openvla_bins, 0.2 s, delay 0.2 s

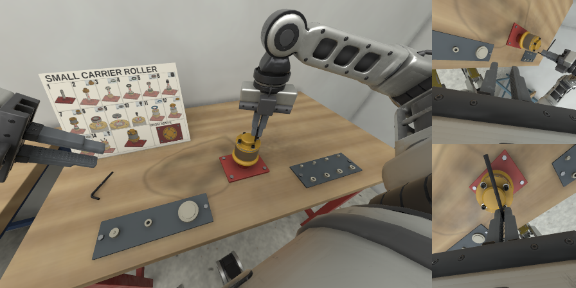R 110 -35 387, 0 71 70, 98 13 -14, 4. L -211 17 244, 63 28 73, 63 -73 -26, 23. Base. Camera 422, 0 -71 -70

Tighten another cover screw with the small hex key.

126 126 126 128 69 70 0 128 128 128 128 128 128 52 128 128 128
